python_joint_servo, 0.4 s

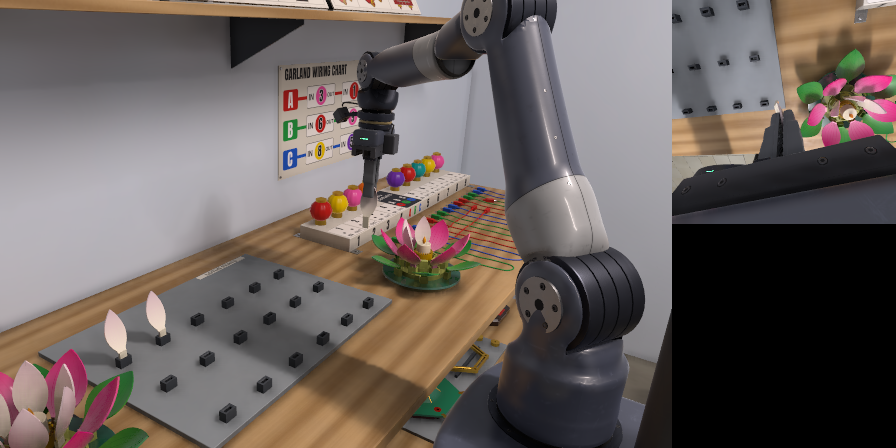R joints 31 36 67 3 80 -42, 495 -248 214, -1 7 -100, 19 -98 -7, 3. Torso joints 470. Base. Camera -26 664 525, 51 -79 -34, -83 -56 4
arm.servo_j([0.543, 0.621, 1.167, 0.054, 1.396, -0.741])
arm.gripper.move(0.003)
torso.move(0.470)
base.move(0.000, 0.000, 0.000)

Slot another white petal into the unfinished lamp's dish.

arm.servo_j([0.756, 0.651, 1.111, 0.062, 1.411, -0.509])
arm.gripper.move(0.000)
